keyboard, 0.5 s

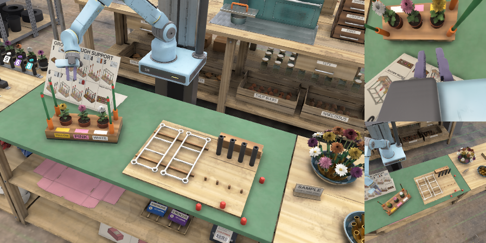R -471 849 1356, 11 74 -66, -99 0 -16, 20. Base. Camera 1064, 3 63 78, 100 -5 0

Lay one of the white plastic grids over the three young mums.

> d108 r47 w6 i6 q13 j2
